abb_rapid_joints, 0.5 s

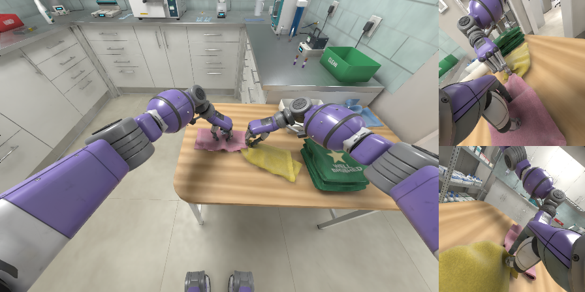R joints 82 37 -66 62 119 -67 -85, 548 -129 835, 0 26 -97, 0 97 26, 0, tips 15 38 123, 16 55 124, 7 45 63, -10 43 56. L joints 90 6 -66 37 95 -69 -77, 590 -15 819, 0 -1 -100, 8 100 -1, 19, tips 15 -23 124, 16 -69 125, 6 -43 69, -10 -41 61. Torso joints 433. Base. Head 0 52. Camera 161 0 1309, 62 0 -78, 0 -100 0
T_ROB_R: MoveAbsJ [82.1,36.8,-66.0,61.6,118.7,-66.8,-85.1], vmax, fine, tool0;
T_ROB_R: g_MoveTo 0.0;
T_ROB_R: Set_thumb [15.3,37.6,123.1];
T_ROB_R: Set_index [16.2,55.5,124.5];
T_ROB_R: Set_middle [6.7,45.4,62.5];
T_ROB_R: Set_ring [-10.3,42.8,55.7];
T_ROB_L: MoveAbsJ [90.0,6.0,-66.2,36.6,95.5,-68.8,-76.7], vmax, fine, tool0;
T_ROB_L: g_MoveTo 18.7;
T_ROB_L: Set_thumb [15.4,-22.6,123.7];
T_ROB_L: Set_index [16.4,-69.4,124.6];
T_ROB_L: Set_middle [6.1,-43.3,69.4];
T_ROB_L: Set_ring [-9.8,-40.5,61.3];
Set_torso [433.1];
Set_base [0.0,0.0,0.0];
Set_head [-0.1,51.7];

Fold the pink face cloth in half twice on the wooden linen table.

T_ROB_R: Set_thumb [16.4,45.7,120.4];
T_ROB_R: Set_index [18.3,47.3,121.3];
T_ROB_R: Set_middle [6.6,44.6,63.1];
T_ROB_R: Set_ring [-10.2,42.6,55.9];
T_ROB_L: MoveAbsJ [89.9,5.5,-66.2,36.0,95.3,-68.5,-76.8], vmax, fine, tool0;
T_ROB_L: g_MoveTo 29.5;
T_ROB_L: Set_thumb [15.3,-16.5,124.7];
T_ROB_L: Set_index [15.2,-77.3,125.6];
T_ROB_L: Set_middle [6.1,-43.2,74.4];
T_ROB_L: Set_ring [-9.8,-40.5,66.3];
